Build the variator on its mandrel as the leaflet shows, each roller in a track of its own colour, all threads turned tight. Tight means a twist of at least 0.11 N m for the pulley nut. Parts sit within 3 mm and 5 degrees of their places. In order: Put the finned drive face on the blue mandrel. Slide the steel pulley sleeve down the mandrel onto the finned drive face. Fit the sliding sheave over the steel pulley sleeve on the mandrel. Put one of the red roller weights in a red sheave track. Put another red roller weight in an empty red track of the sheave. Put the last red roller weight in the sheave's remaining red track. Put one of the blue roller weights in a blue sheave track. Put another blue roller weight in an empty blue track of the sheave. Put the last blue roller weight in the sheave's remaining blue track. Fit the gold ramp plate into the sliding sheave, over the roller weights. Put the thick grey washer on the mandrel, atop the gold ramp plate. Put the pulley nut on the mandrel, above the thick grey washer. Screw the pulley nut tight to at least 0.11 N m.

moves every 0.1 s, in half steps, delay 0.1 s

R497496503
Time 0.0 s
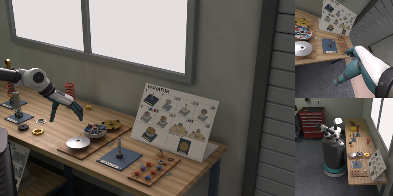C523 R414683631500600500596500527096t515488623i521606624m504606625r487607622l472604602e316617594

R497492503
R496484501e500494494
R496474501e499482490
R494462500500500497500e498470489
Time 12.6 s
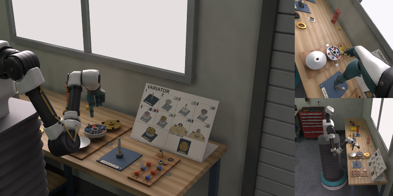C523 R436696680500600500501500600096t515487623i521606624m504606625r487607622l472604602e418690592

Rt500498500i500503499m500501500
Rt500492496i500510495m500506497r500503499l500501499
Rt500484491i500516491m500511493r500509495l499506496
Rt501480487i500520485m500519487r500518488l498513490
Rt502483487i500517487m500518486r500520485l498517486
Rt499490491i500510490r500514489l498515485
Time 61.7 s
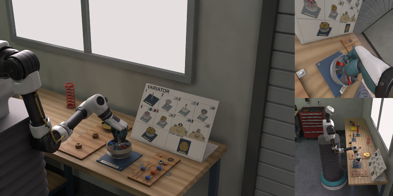C523 R467733672500600500599500487001t515535624i516556625m507545563r490543556l478542551e395698611

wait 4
R499498498
hold
hold
hold
Rt501505498i501494498
Rt499500500i500499500
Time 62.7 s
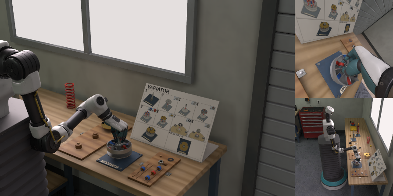C523 R467733672500600500599500487002t515534624i516556625m507545563r490543556l478542551e395698611

Rt500498500i500502500
Rt500496500i499505500
Rt500493500i499510500m500500502r500499502l500499501
R498494501t500493500i499511499m500500504r500496504l501498505
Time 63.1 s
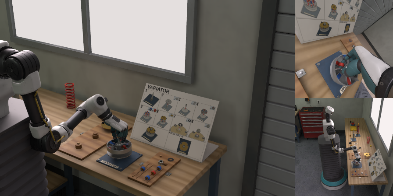C523 R467733672500600500599500487008t515530624i516561626m507545563r490543556l478542551e395698611

R498476501t500497501i499506500m500499504r500499505l500499503
R502452499500498500500t500499500m500499507r500499503l501498506
R516428494496492498500t500501500r500501505
R535418485490482495500i500499500m499501504
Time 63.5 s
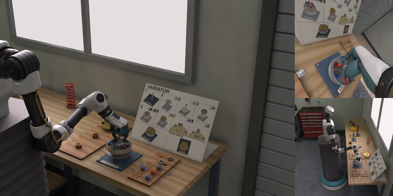C523 R468726671500600499599500490014t515527624i515568626m507543570r490541561l479539557e397698611

R562440470482466492500m499500502l500500502
R577472454475454490500m500500502r500500502
R579504444472448490500m500500502
R569520442474448488500m500500502r500499501
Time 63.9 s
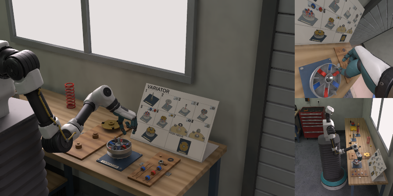C523 R482719663508599486598494518014t515527624i515568626m506543573r490541565l478539559e412694600

R556532440473448487500r500499501
R545536439473448487500
R540542436474446488500
R539548432474446488500
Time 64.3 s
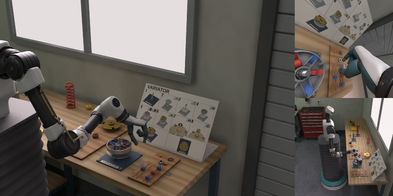C523 R493726650524593473585493553014t515527624i515568626m506543574r490540566l478539559e420686581

R536554423475448487500
R531558417475450487500
R521554421481462490500
R511544434488474495500
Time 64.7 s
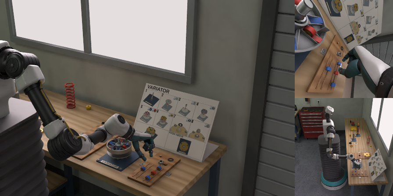C523 R500738634540586469563499578014t515527624i515568626m506543574r490540566l478539559e424676565

R504526462495486497500
R501510483
R502500499
hold
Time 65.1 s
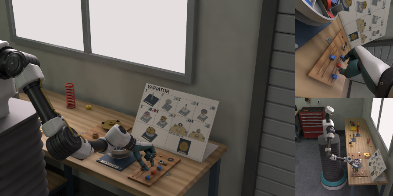C523 R501741629544585470558500582014t515527624i515568626m506543574r490540566l478539559e424673561

R500498503
hold
hold
R504508499t500504500i500494500
R513520497
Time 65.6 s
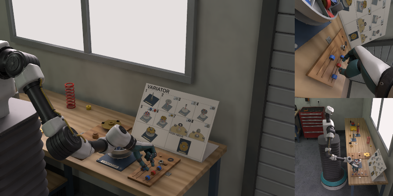C523 R501742629543585470558500582013t515528624i515567626m506543574r490540566l478539559e424673562

R516524494t500504500i501494500
R513522494t500504500i501494500
Ri501494500
R502504499t500504500i501494500
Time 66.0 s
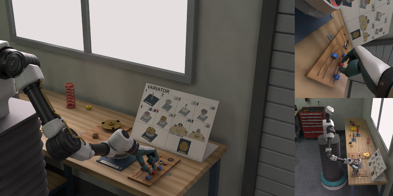C523 R504747627543585469558500581004t515533624i516559626m506543574r490540566l478539559e423676564

Rt500504500i501494500
Rt500503499i500496498
Rt501507498i501492497m500500498r500500498l501500499
R500494503t501511496i501488495m500500497r500500497l501500497
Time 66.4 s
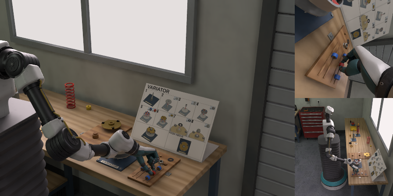C523 R504747627543585470558500582002t515533624i516556626m506543574r490540566l478539559e423676564

R499472508i502489496m500500497
R499444517498498501500t501512496i502488496m500500497r500500497
R497420542499486508500m500500497r500500497l501501498
R493412568500474516500t501511497m500500497l501501498
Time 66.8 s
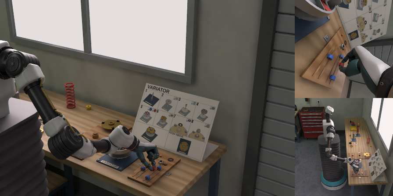C523 R504738631543586471555501583001t515534624i516556626m506544570r490540562l479539556e428670562

R483416587501462523500m500500497r500500497l500500498
R473426593502454527500m500500497l500500498
R461434590502448530500m500500497r500501497l500500498
R451440583504448531500
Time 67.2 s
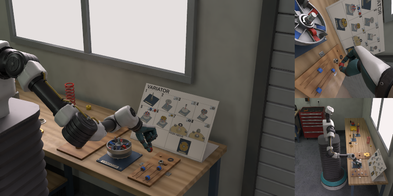C523 R499724648535592483528507596001t515534624i516556626m506544566r490540559l479540553e442657564

R440448571504448531500m500500497l500501498
R429452562504448531500r499501498
R415458548504448531500
R400464537504448531500m500501499r499501499l500501499
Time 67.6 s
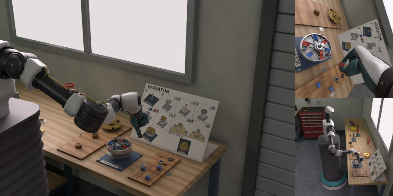C523 R486715661519598495492507599001t515534624i516556626m506544564r490541557l478541551e450647568

R388472521502450530500
R386482507502456527500
R403498495502470520500r500501499
R430514490502484511500
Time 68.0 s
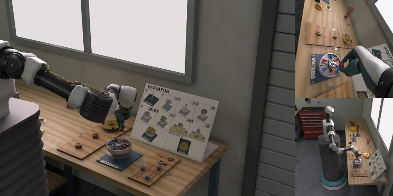C523 R464712663503600499462502593002t515534624i516556626m506545563r490542556l478542551e454638569

R462532493501494507500
R485546498
R496552501
R498548501
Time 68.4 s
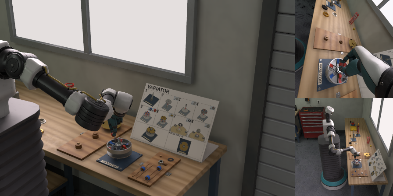C523 R459720662500600500460500591002t515534624i516556626m506545563r490543556l478542551e447652568

R498532501
hold
R498502501
hold
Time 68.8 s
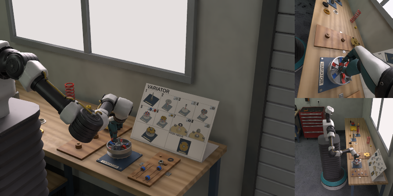C523 R460724662500600500460500591002t515534624i516556626m506545563r490543556l478542551e443659568

hold
hold
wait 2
R495502504500502500500
R495508504500504500500
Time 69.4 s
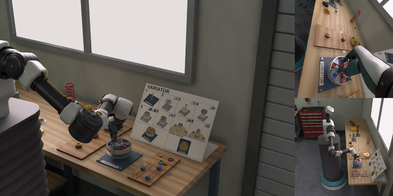C523 R459725662500600500460500592002t515534624i516556626m506545563r490543556l478542551e443660569

R497516505
R498520504
R498524501
R497524500
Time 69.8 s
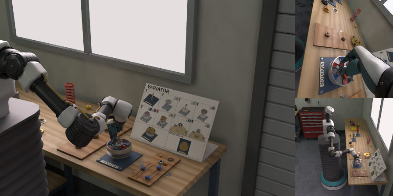C523 R459729663500600500461500592002t515534624i516556626m506545563r490543556l478542551e439665570

R498522501
R498520501
R498512501
Rt502512496i502489496r500501500
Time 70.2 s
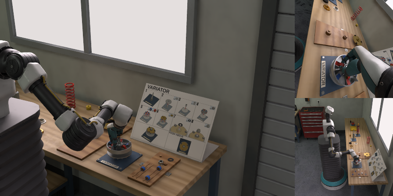C523 R459733662500600500461500592002t515534624i516556626m506545563r490543556l478542551e436670571

hold
hold
Rt501506498i501494498
Rt500499500i500499500r500499500
Rt500498500i500502500
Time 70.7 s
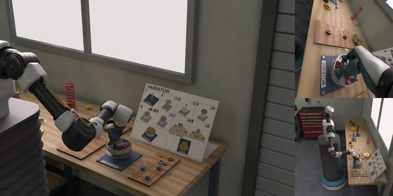C523 R459733662500600500461500592003t515533624i516556626m506545563r490543556l478542551e436670571

Rt500496500i499504500
Rt500492500i499511499m500500502r500499502l500499501
R498494501t500492500i499511499m500501504r500497503l501497503
R498478501t500497500i499507499m500500505r500499506l501498505
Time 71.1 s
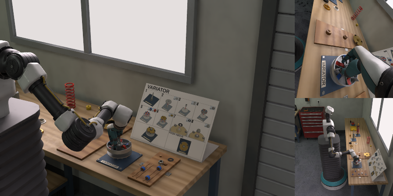C523 R459733662500600500461500592014t515526624i515565625m506545565r490541557l478540552e436669571

R501456502i500502500m500499508r500499504
R515434502500508497500t500502500r500500503l500500502
R534422502500516494500m500499504r500500502l500501503
R562436498498528491500m500500502r500500502
